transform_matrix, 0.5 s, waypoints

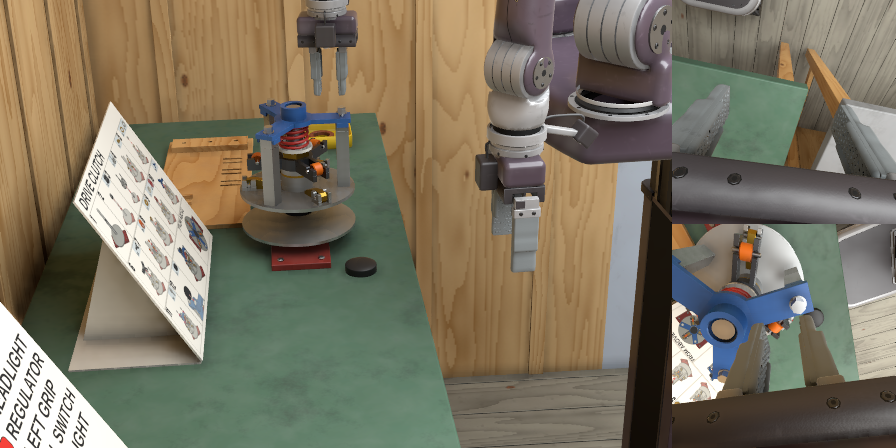R 406 -241 279, -1 1 -100, -98 18 1, 29. L 230 330 250, 0 0 -100, 0 100 0, 94. Base. Camera 539 1545 856, -7 -90 -42, -100 9 -3
right matrix: -0.180 -0.984 -0.005 0.406 -0.984 0.180 0.010 -0.241 -0.009 0.007 -1.000 0.279; gripper: 0.029
left matrix: -1.000 0.000 -0.002 0.230 0.000 1.000 0.000 0.330 0.002 0.000 -1.000 0.250; gripper: 0.094
base: 0.000 0.000 0.000

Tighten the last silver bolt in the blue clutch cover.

right matrix: 0.560 -0.829 -0.010 0.388 -0.829 -0.560 0.003 -0.250 -0.008 0.006 -1.000 0.266
left matrix: -1.000 0.000 -0.002 0.230 0.000 1.000 0.000 0.329 0.002 0.000 -1.000 0.250
